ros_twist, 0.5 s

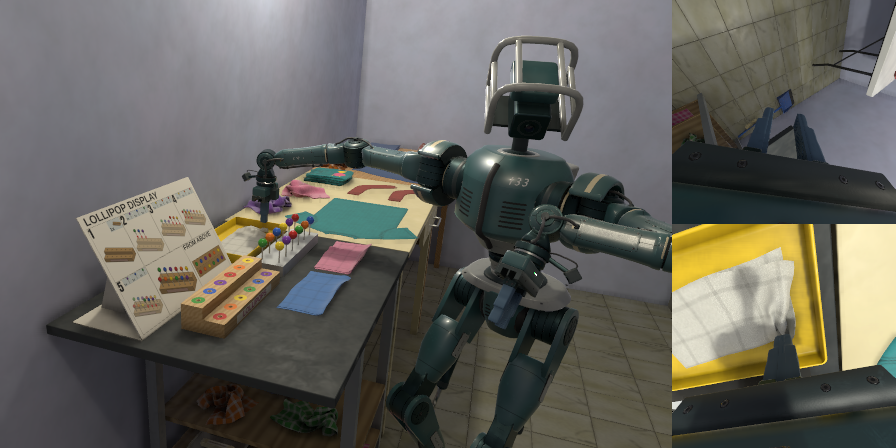R 240 -773 64, 2 -2 -100, -87 -49 -1, 0. L 409 217 182, 57 0 -82, 82 1 57, 28. Base. Camera 1264 635 659, -66 -68 -33, -73 68 7

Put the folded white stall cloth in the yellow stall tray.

right_twist: {linear: {x: -0.026, y: -0.010, z: -0.062}, angular: {x: 0.00, y: 0.00, z: 0.00}}
right_gripper: {position: 0.000}
left_twist: {linear: {x: 0.000, y: 0.000, z: 0.000}, angular: {x: 0.00, y: 0.00, z: 0.00}}
left_gripper: {position: 0.028}
cmd_vel: {linear: {x: 0.000, y: 0.000}, angular: {z: 0.000}}
